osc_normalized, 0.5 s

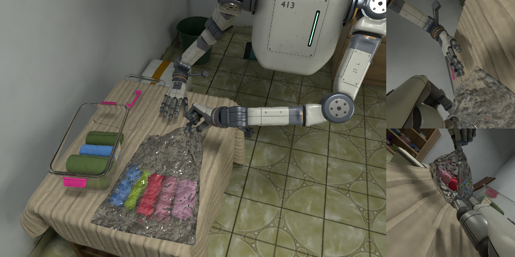R 66 -386 510, 47 4 -88, 87 13 47, 28, tips 55 104 74, 27 143 96, 4 150 107, -18 145 97, -39 120 88. L 262 -273 657, 34 -69 -64, 90 44 0, 0, tips 15 -41 122, 18 -54 124, 6 -45 62, -10 -43 56, -22 -42 51. Camera 979 1 1458, -65 -23 -72, -31 95 -2

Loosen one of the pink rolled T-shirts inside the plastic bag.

[-0.008, 0.043, 0.005, -0.002, -0.082, 0.036, 0.42, 0.000, 0.000, 0.000, 0.000, 0.000, 0.000, 0.000, -0.001, 0.000, 0.000, 0.000, 0.000, 0.000, 0.000, 0.000, -0.002, 0.014, 0.036, 0.000, 0.000, 0.000, 1.00, 0.000, 0.000, 0.000, 0.000, 0.000, 0.000, 0.000, 0.000, 0.000, 0.000, 0.000, 0.000, 0.000, 0.000, 0.000]
